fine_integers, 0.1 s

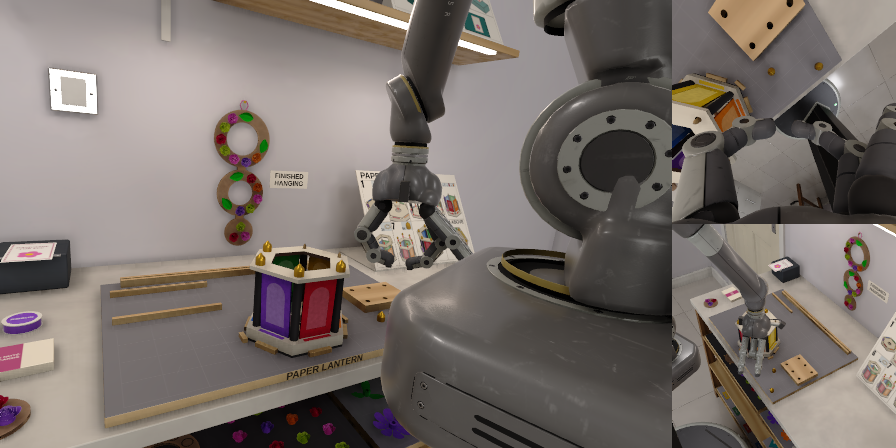R 330 -200 147, -4 -2 -100, -91 -41 4, 18, tips 0 -22 158, 30 125 157, 0 19 160, -30 125 157. Base. Camera 38 386 351, 58 -78 -21, -78 -61 10
32952,-20027,14682,26089,-16831,-389,1849,0,-2233,15784,3034,12476,15696,0,1946,16033,-3034,12509,15656,0,0,0

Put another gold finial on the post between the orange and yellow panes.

31287,-23303,11374,26233,-16444,-341,1805,0,-2182,15754,3034,12481,15717,0,1919,16041,-3034,12512,15640,-2,0,0
